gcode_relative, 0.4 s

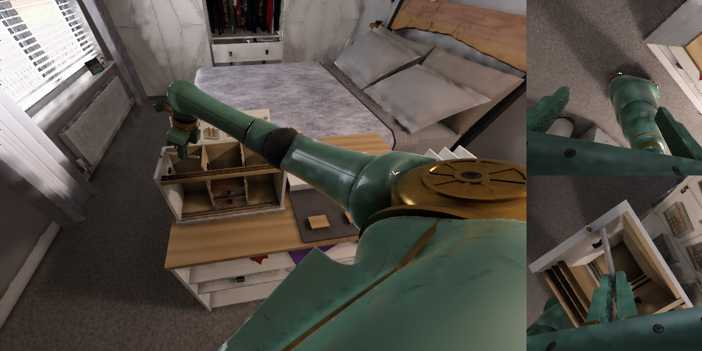R 646 -209 1053, 27 20 -94, 59 -81 0, 7. L 390 269 1133, 0 0 -100, 0 -100 0, 110. Base. Head -43 46. Camera 94 -54 1482, 51 -47 -72, -68 -73 0

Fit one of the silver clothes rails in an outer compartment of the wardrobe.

T1 G91 G1 X0.8 Y-0.6 Z-24.5 A0.0 B0.2 C7.6 S0.4
